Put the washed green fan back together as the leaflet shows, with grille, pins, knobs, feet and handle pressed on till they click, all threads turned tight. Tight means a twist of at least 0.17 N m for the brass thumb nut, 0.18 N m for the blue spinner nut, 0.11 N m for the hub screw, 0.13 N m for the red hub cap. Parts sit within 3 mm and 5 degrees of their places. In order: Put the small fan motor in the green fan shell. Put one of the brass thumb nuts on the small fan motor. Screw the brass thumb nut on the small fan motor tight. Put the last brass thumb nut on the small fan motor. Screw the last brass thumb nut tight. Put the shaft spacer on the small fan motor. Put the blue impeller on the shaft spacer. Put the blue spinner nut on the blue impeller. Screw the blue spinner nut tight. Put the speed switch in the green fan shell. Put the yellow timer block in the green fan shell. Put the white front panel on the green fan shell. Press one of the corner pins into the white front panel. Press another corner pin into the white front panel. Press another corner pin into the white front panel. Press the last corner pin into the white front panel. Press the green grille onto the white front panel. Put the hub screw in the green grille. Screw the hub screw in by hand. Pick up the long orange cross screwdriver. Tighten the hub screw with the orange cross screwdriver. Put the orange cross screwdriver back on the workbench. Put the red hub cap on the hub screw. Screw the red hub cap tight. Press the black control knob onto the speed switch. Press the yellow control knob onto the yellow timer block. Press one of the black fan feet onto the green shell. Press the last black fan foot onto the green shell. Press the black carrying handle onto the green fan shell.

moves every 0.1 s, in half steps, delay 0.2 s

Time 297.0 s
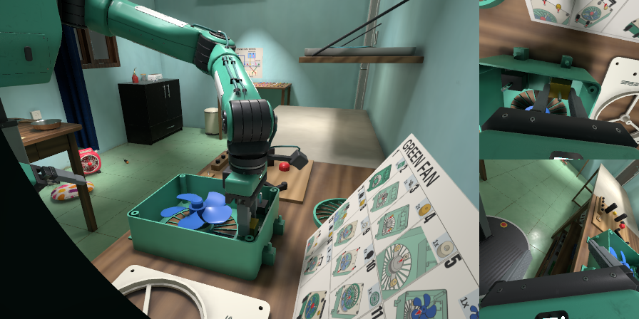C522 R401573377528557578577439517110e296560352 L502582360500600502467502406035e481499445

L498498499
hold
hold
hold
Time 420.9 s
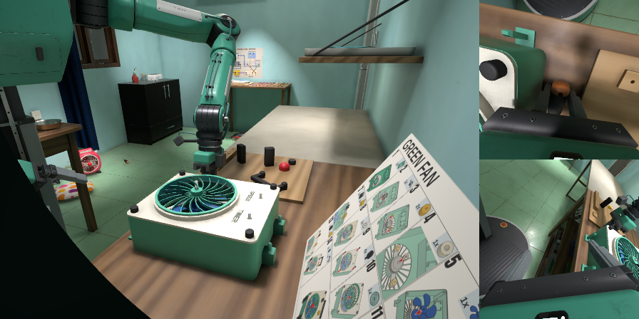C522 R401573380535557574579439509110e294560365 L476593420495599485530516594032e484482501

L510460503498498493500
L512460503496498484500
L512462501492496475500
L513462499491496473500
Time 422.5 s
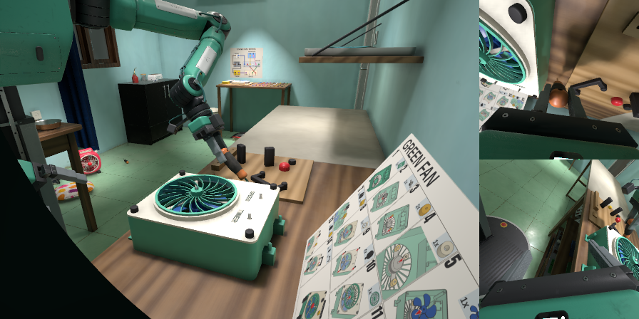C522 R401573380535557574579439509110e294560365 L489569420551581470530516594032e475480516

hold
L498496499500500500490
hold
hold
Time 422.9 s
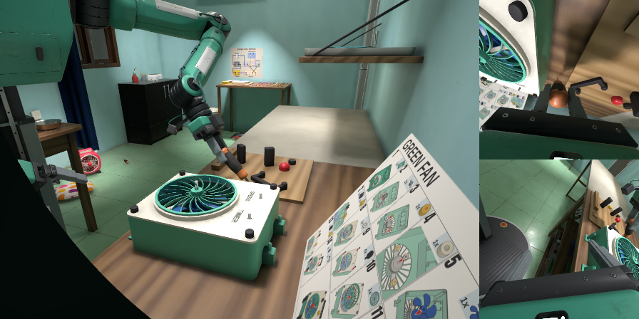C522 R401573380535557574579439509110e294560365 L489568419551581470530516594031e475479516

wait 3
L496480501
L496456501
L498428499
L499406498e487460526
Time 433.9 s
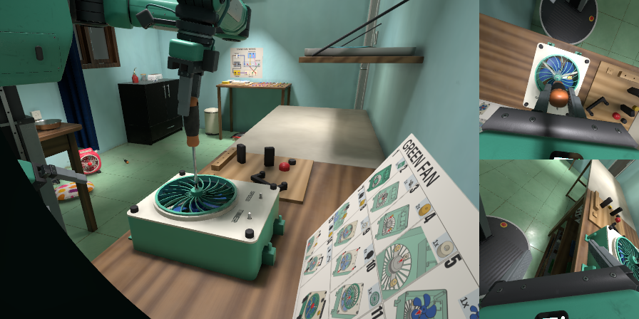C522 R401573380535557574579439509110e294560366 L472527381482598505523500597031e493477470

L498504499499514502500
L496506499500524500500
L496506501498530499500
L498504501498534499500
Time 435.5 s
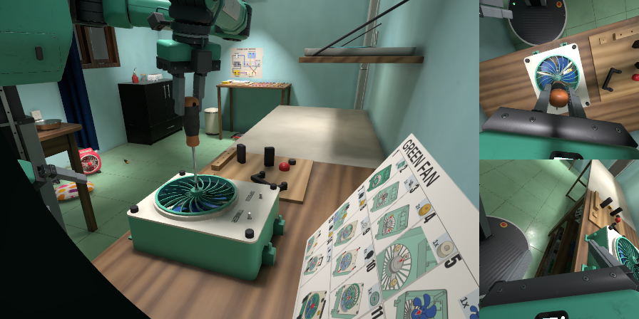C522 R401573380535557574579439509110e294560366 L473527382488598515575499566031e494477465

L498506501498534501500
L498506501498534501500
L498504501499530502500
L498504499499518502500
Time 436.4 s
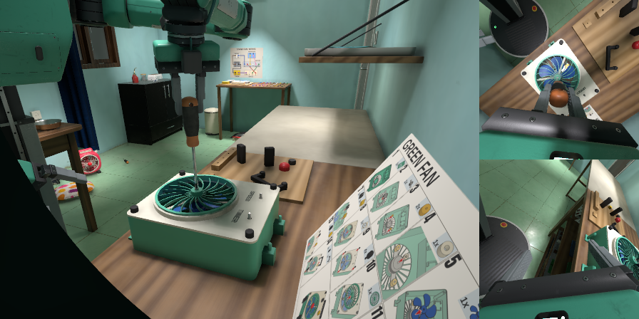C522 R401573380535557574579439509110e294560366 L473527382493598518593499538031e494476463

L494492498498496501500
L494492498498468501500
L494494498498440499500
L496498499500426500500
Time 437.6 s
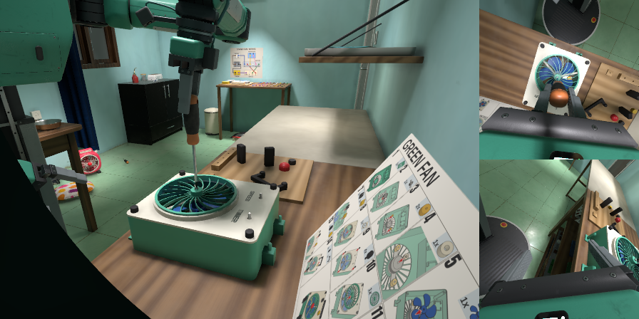C522 R401573380535557574579439509110e294560366 L473526381481598500503500600031e493478473

L499498498500422500500
L501498496500422500500
L501498498500424500500
L501498498500424500500e498496516
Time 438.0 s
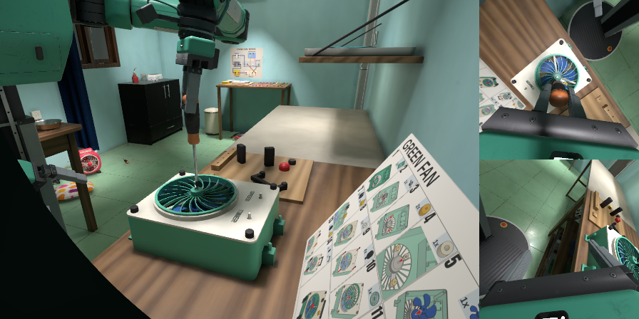C522 R401573380535557574579439509110e294560366 L473526381484598490448500586031e492479478

L499498498500424500500
L500498500500422500500
L500498500500422500500
L500498500500424500500
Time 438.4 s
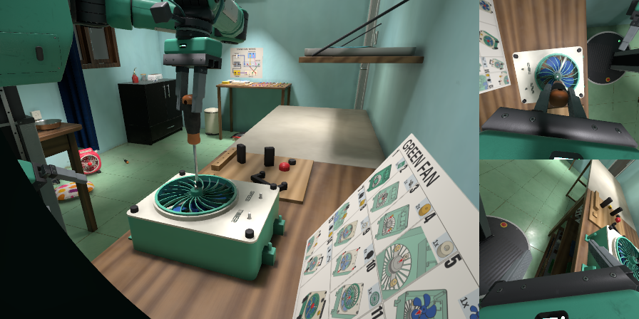C522 R401573380535557574579439509110e294560366 L474526380493598482407500538031e491478481

L500498500500424500500
L500498500500422500500e502498492
L500496500500428500500
L500498500500454500500
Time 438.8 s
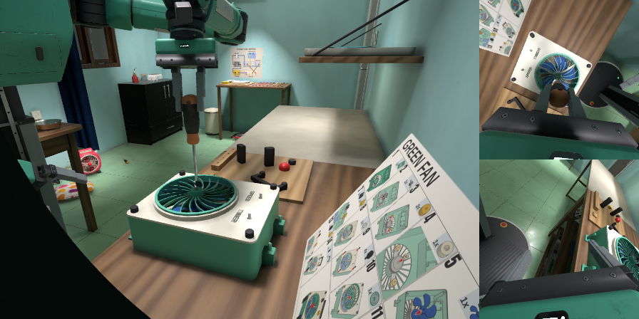C522 R401573380535557574579439509110e294560366 L474526380502598481401500489031e491479481

hold
hold
hold
L496496501
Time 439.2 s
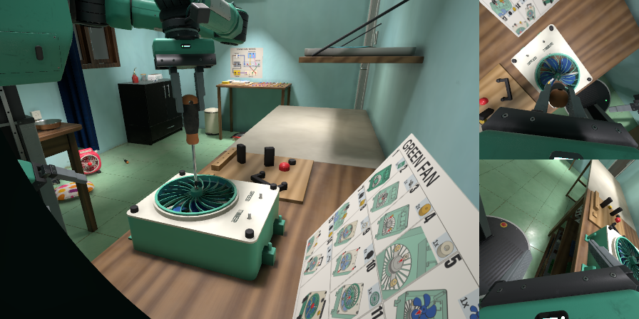C522 R401573380535557574579439509110e294560366 L475526380507598483407500463031e491479480

L496494499
L500494494
L501498490
hold
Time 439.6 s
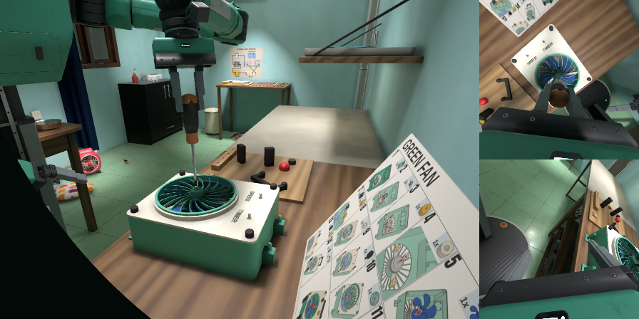C522 R401573380535557574579439509110e294560366 L475526380507598483407500463031e492479479

hold
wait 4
L496500499
hold
L498502499
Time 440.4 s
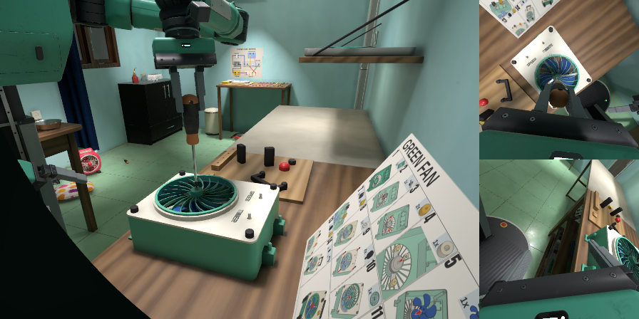C522 R401573380535557574579439509110e294560366 L475526379507598483407500463031e492479478

L498502499
L498502499
L496502499
L496502499498498499500
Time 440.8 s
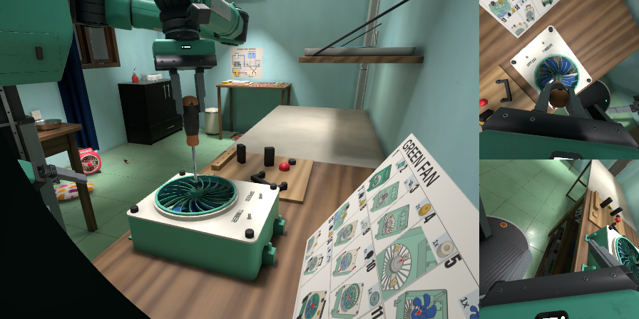C522 R401573380535557574579439509110e294560366 L475527379507598483407500463031e492480478

L496504499
L498498499500500500500
hold
hold
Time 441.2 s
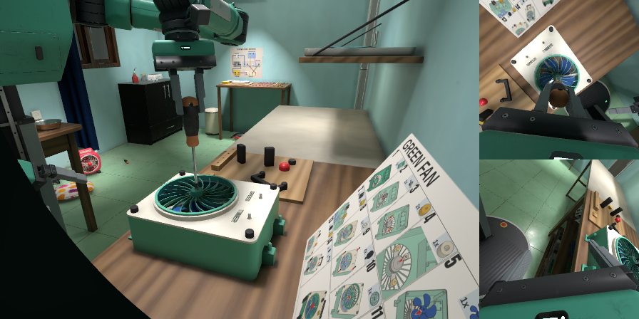C522 R401573380535557574579439509110e294560366 L475527379508598483407501462031e492480478

hold
hold
hold
L498498499498504499500
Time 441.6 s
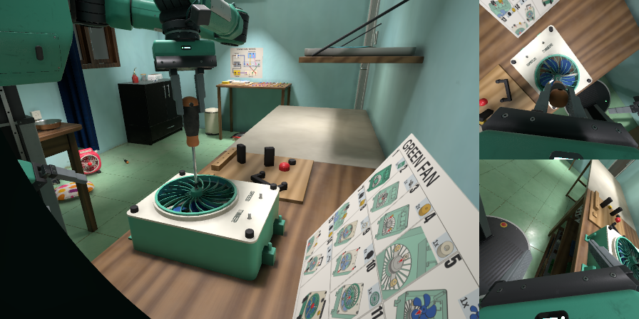C522 R401573380535557574579439509110e294560366 L475527379507598483407500462031e492480478

L496500499498516499500
L495504497500526500500
L495504497500532500500
L494504498498534499500
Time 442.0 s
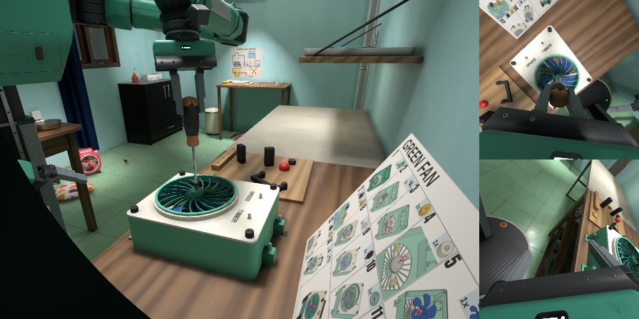C522 R401573380535557574579439509110e294560366 L475527379506598482404500472031e492480479

L494506498498534501500
L494506498498534499500
L494506498500534500500
L494504498499532502500
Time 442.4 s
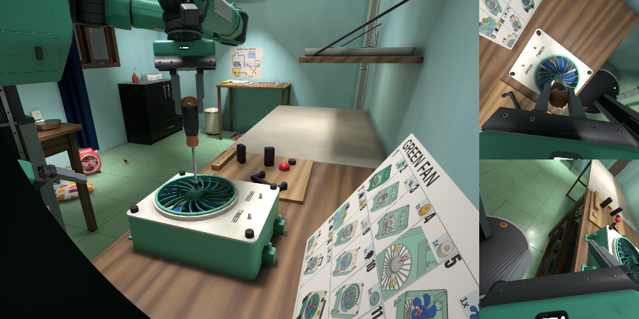C522 R401573380535557574579439509110e294560366 L474527379502598481400500494031e491480479

L494506500499534502500
L494506500498534499500
L494506500498534499500
L496504501499532502500
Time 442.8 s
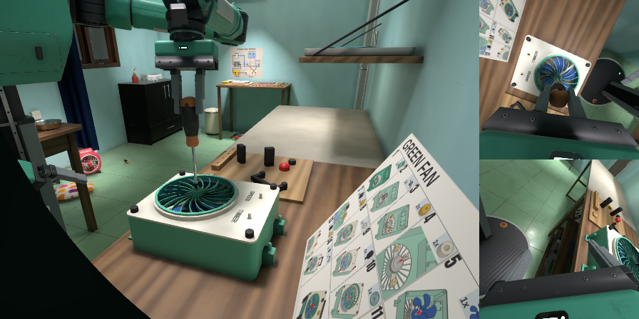C522 R401573380535557574579439509110e294560365 L474527379497598482402501521031e491480480

L496504501499524502500
L496506501500516500500
L496506501500512500500
L498498499500498500500
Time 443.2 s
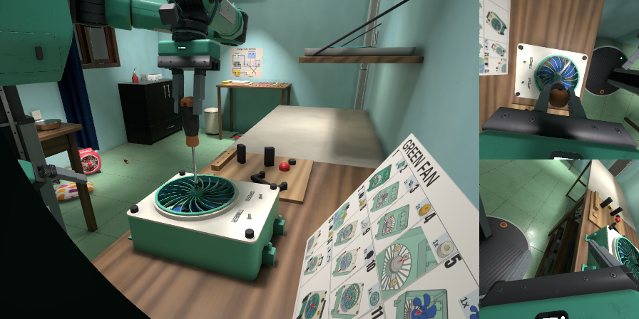C522 R401573380535557574579439509110e294560366 L473527379493598482407500537031e491480479

hold
hold
hold
hold
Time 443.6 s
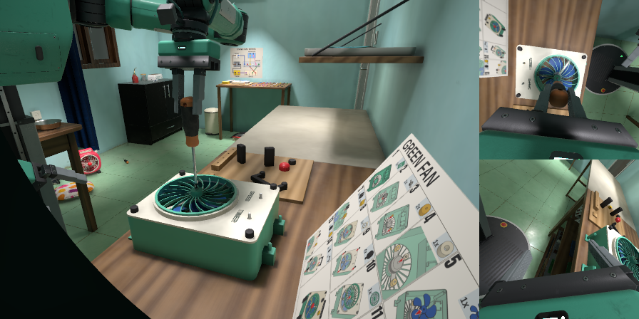C522 R401573380535557574579439509110e294560366 L473527379493598483407500538031e491480479

hold
L496500499500504500500
L496502499500510500500
L496506499500512500500
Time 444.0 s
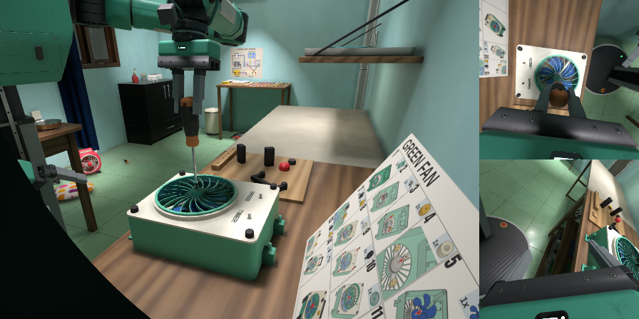C522 R401573380535557574579439509110e294560366 L473527379493598483408500538031e491480479

L496506499500512500500
hold
hold
hold
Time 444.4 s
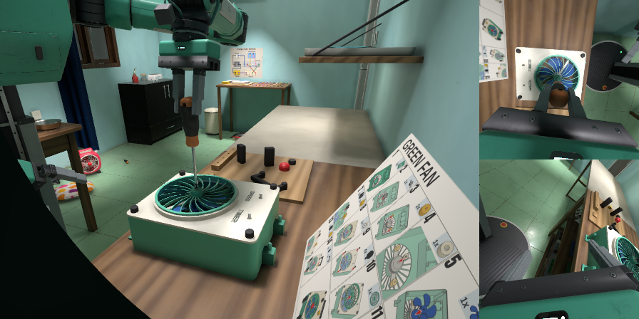C522 R401573380535557574579439509110e294560366 L473527379492598483411500545031e492480479

L496506501498504499500
L496506501498510499500
L496506501500512500500
hold
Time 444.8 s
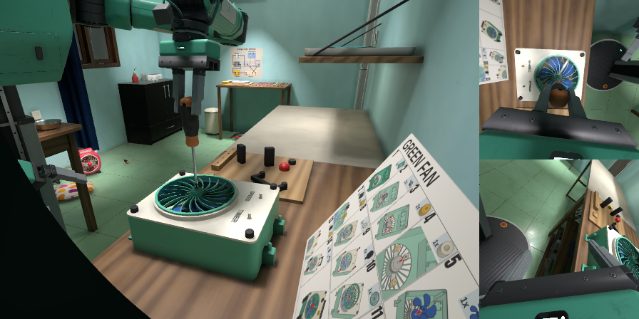C522 R401573380535557574579439509110e294560366 L473527379492598483412501547031e491480479

hold
hold
L496502499500496500500
L498498499500490500500
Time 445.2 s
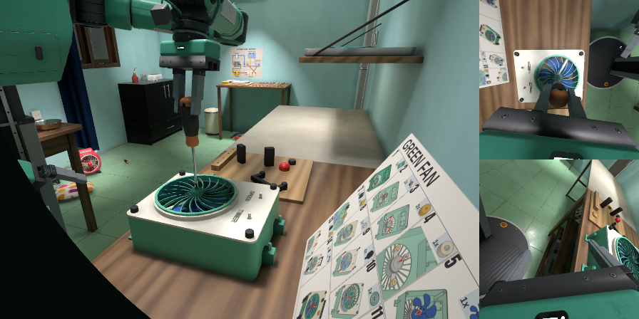C522 R401573380535557574579439509110e294560365 L473527379491598484413500550031e491480479

L500484506
L504472518500500500500
L510478532503512495500
L516494541508524492500
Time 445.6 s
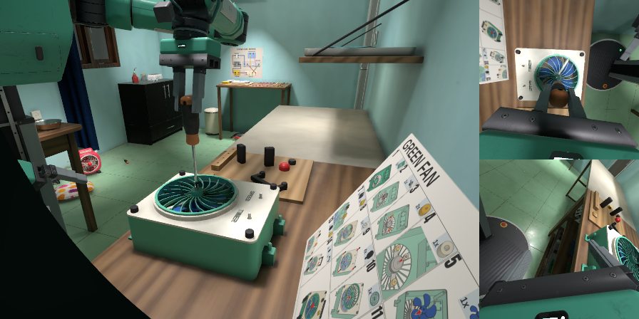C522 R401573380535557575579439509110e294560366 L474525380492598483411500546031e491479481

L518508542511530489500
L516512540511534489500
L515512537510534486500
L516512540508534486500
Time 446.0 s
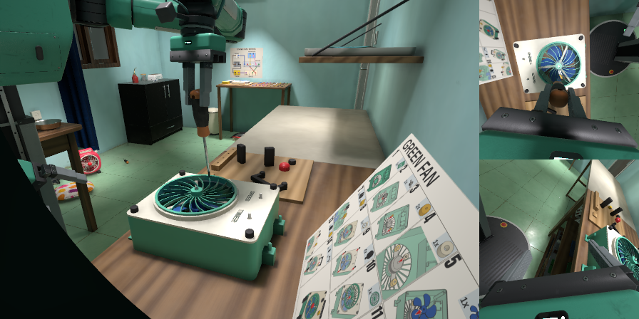C522 R401573380535557574579439509110e294560366 L478526389496600491423502564031e490477486

L516512540508534486500
L517512538508534486500
L517512536506534485500
L517512536504534485500
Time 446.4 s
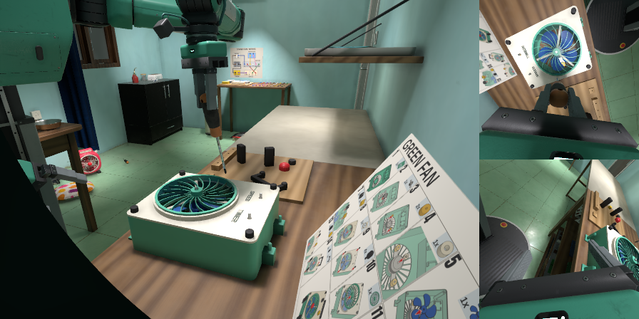C522 R401573380535557574579439509110e294560366 L482528397505600497442505581031e489476491

L517512538505534483500
L517510536503532482500
L516510533502532484500e483492539
L518512534502534484500e480490542
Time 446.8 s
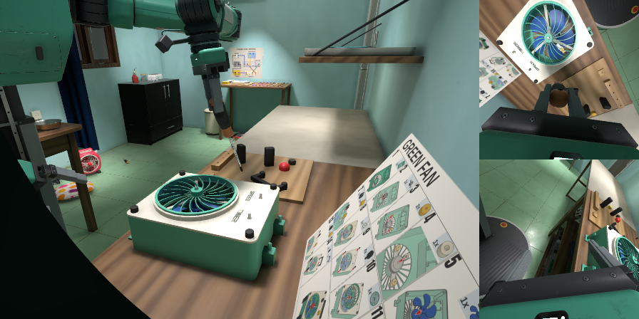C522 R401573380535557574579439509110e294560366 L487532406517598497468509594031e485476499

L518512534500534484500e476490550
L516514533498534483500
L515516529496534484500
L514520526496534484500
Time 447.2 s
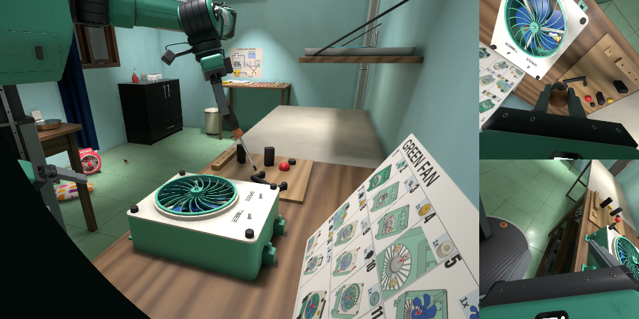C522 R401573380535557574579439509110e294560365 L490535412526596492491511599031e480474509

L511526522496534484500
L508530517496532484500
L507538512493532486500
L504546507493528488500
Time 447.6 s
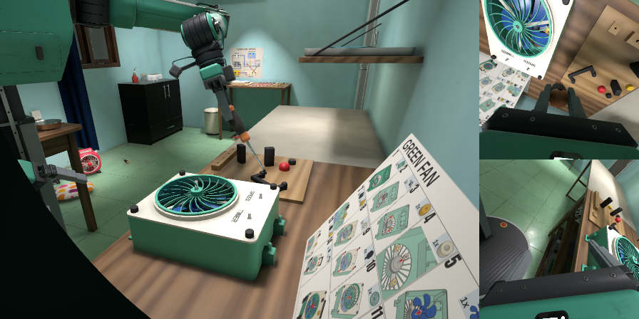C522 R401573380535557574579439509110e294560365 L494542417534592480520514597031e474474519

L501568504496516493500
L499586502
L496582499
L496562499
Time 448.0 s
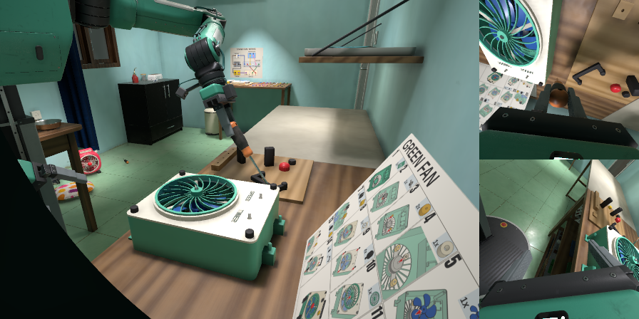C522 R401573380535557574579439509110e294560365 L494555419535590474531515594031e472477521

L489542501501502502500
L481532503502502507500
L467534506506502516500
L459542508510504525500
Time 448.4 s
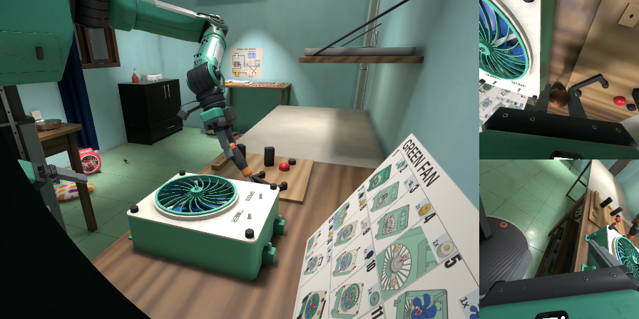C522 R401573380535557574579439509110e294560365 L492567419533591474531516594032e473481519

L457548507511504530500
L457550505509504529500e514508477
L460552502509504527500
L465554501511504528500
